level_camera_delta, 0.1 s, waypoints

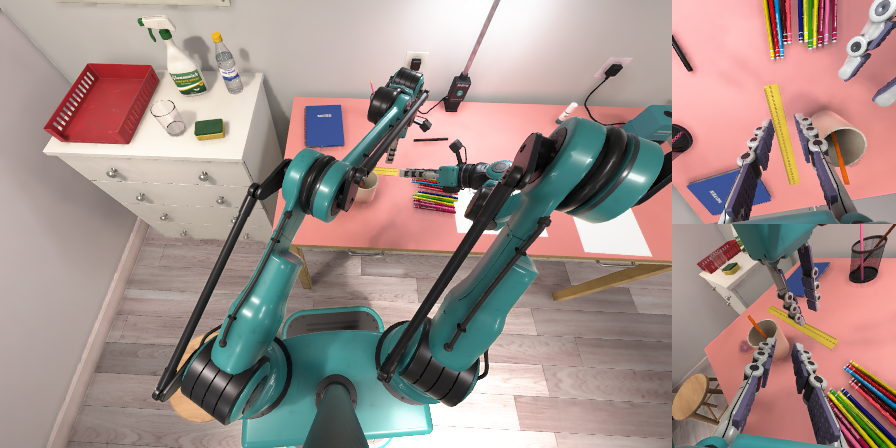R 221 701 521, -70 54 46, 71 51 48, 26. L 175 730 620, 0 100 0, -8 0 -100, 32. Camera 855, 0 90 44, 100 0 0

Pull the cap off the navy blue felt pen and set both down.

R539508495471534502500 L547535461500504500500
